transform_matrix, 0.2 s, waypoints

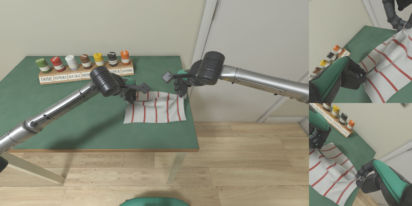R 514 -103 89, 0 -1 -100, 98 19 0, 0, tips 15 39 123, 24 55 125, 5 53 124, -10 43 56, -22 42 51. L 512 96 53, 2 0 -100, -98 18 -2, 0, tips 20 -40 123, 26 -52 126, 5 -45 124, -13 -47 121, -28 -49 110. Base. Head 0 44. Camera 132 0 496, 63 0 -78, 0 -100 0
right matrix: -0.189 0.982 0.003 0.514 0.982 0.189 -0.005 -0.103 -0.006 0.002 -1.000 0.089; gripper: 0.000; thumb: 0.015 0.039 0.123; index: 0.024 0.055 0.125; middle: 0.005 0.053 0.124; ring: -0.010 0.043 0.056; little: -0.022 0.042 0.051
left matrix: -0.178 -0.984 0.017 0.512 -0.984 0.178 0.001 0.096 -0.004 -0.017 -1.000 0.053; gripper: 0.000; thumb: 0.020 -0.040 0.123; index: 0.026 -0.052 0.126; middle: 0.005 -0.045 0.124; ring: -0.013 -0.047 0.121; little: -0.028 -0.049 0.110
base: 0.000 0.000 0.000
head: 0.000 0.768

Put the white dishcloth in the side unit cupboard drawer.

right matrix: -0.190 0.982 0.001 0.514 0.982 0.190 -0.005 -0.103 -0.006 0.000 -1.000 0.101; thumb: 0.017 0.055 0.117; index: 0.022 0.046 0.122; middle: 0.006 0.046 0.120; ring: -0.011 0.043 0.056; little: -0.021 0.041 0.051
left matrix: -0.178 -0.984 0.014 0.511 -0.984 0.178 0.001 0.097 -0.003 -0.014 -1.000 0.070; thumb: 0.018 -0.063 0.113; index: 0.019 -0.034 0.118; middle: 0.005 -0.041 0.122; ring: -0.013 -0.048 0.121; little: -0.027 -0.050 0.109
head: 0.000 0.770
